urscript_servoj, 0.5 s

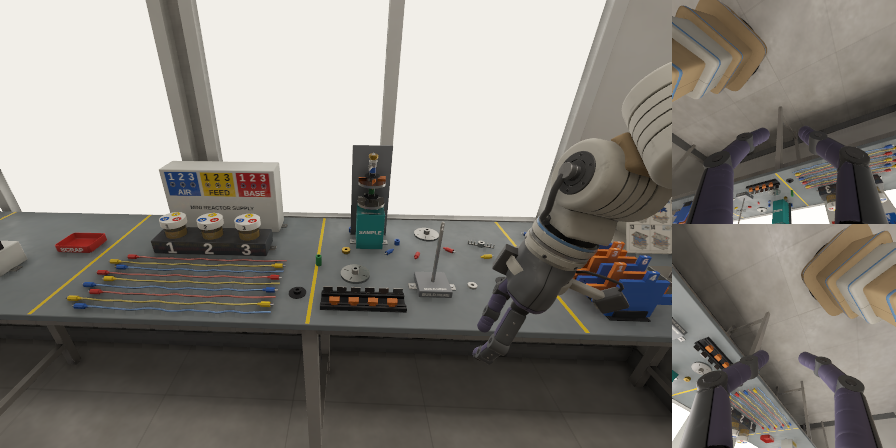R joints 148 59 -124 129 -71 25 25, 335 -313 268, 18 18 -97, -71 71 0, 34, tips 0 -26 146, 0 25 147. L joints 142 60 -116 128 -75 25 25, 336 309 269, 18 -18 -97, 71 70 0, 33, tips 0 25 146, 0 -25 147. Torso joints 523. Base. Head -19 28. Camera 105 -29 601, 84 -28 -47, -32 -95 0
servoj([2.5772, 1.0243, -2.1678, 2.2525, -1.2360, 0.4414, 0.4399]) # right
rq_move(187) # right
set_thumb([0.000, -0.026, 0.146]) # right
set_index([0.000, 0.025, 0.147]) # right
servoj([2.4710, 1.0427, -2.0208, 2.2426, -1.3083, 0.4345, 0.4354]) # left
rq_move(188) # left
set_thumb([0.000, 0.025, 0.146]) # left
set_index([0.000, -0.025, 0.147]) # left
set_torso([0.523])
set_base([0.000, 0.000, 0.0000])
set_head([-0.3250, 0.4885])

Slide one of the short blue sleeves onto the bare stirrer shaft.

servoj([2.5721, 1.0222, -2.1698, 2.2443, -1.2352, 0.4408, 0.4334]) # right
rq_move(186) # right
set_index([0.000, 0.025, 0.146]) # right
servoj([2.4670, 1.0369, -2.0218, 2.2363, -1.3058, 0.4335, 0.4343]) # left
rq_move(186) # left
set_base([0.031, -0.038, 0.0229])
